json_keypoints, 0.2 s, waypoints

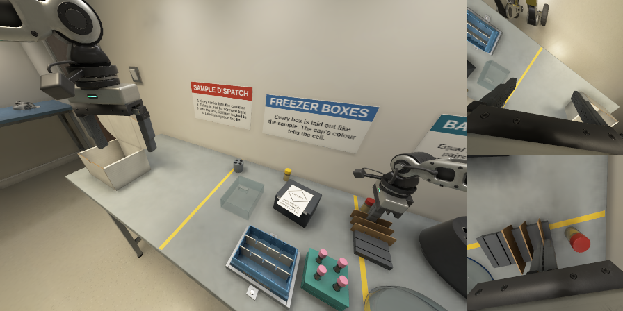R 493 -395 39, 0 0 -100, 91 -41 0, 1. L 402 287 312, 0 0 -100, 0 100 0, 110. Base. Camera 128 11 480, 83 10 -55, 12 -99 0
{"right": {"points": [493.3, -394.4, 158.9, 484.0, -390.4, 38.9, 503.0, -398.9, 38.9]}, "left": {"points": [401.4, 286.7, 431.6, 401.7, 351.5, 311.5, 401.7, 221.5, 311.8]}, "base": [0.0, 0.0, 0.000]}

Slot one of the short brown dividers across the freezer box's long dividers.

{"right": {"points": [491.5, -390.5, 222.2, 482.1, -386.7, 102.2, 500.4, -394.9, 102.2]}, "left": {"points": [401.3, 286.8, 431.7, 401.6, 351.6, 311.6, 401.6, 221.6, 311.8]}, "base": [-0.3, 0.0, 0.000]}
